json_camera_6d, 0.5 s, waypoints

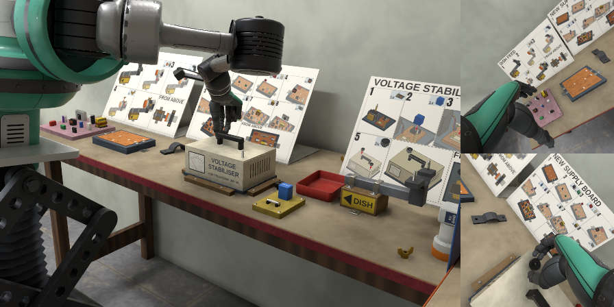R -27 -62 1327, -2 95 32, 31 -30 90, 31, tips 15 24 125, 24 70 125, 6 70 125, -10 40 65, -22 40 58. L -544 -280 1480, -1 95 32, -64 24 -73, 96, tips 15 12 123, 21 -106 124, 4 -106 125, -13 -107 122, -28 -104 102. Base. Camera 1192, 1 -95 -32
{"right": {"position": [-0.027, -0.062, 1.327], "rotation": [-0.952, -0.113, 0.285, 0.307, -0.301, 0.903], "gripper": 0.031, "thumb": [0.015, 0.024, 0.125], "index": [0.024, 0.070, 0.125], "middle": [0.006, 0.070, 0.125], "ring": [-0.010, 0.040, 0.065], "little": [-0.022, 0.040, 0.058]}, "left": {"position": [-0.544, -0.280, 1.480], "rotation": [0.771, 0.210, -0.601, -0.636, 0.237, -0.734], "gripper": 0.096, "thumb": [0.015, 0.012, 0.123], "index": [0.021, -0.106, 0.124], "middle": [0.004, -0.106, 0.125], "ring": [-0.013, -0.107, 0.122], "little": [-0.028, -0.104, 0.102]}, "base": [0.000, 0.000, 0.000]}

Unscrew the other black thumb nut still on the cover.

{"right": {"position": [-0.025, -0.063, 1.329], "rotation": [-0.159, -0.328, 0.931, 0.987, -0.041, 0.154], "gripper": 0.032, "thumb": [0.015, 0.023, 0.125], "index": [0.023, 0.071, 0.126], "middle": [0.006, 0.070, 0.125], "ring": [-0.010, 0.040, 0.066], "little": [-0.021, 0.039, 0.060]}, "left": {"position": [-0.544, -0.280, 1.480], "rotation": [0.772, 0.209, -0.601, -0.636, 0.237, -0.734], "gripper": 0.096, "thumb": [0.015, 0.012, 0.123], "index": [0.021, -0.106, 0.124], "middle": [0.004, -0.106, 0.125], "ring": [-0.013, -0.107, 0.122], "little": [-0.028, -0.104, 0.102]}, "base": [0.000, 0.000, 0.000]}
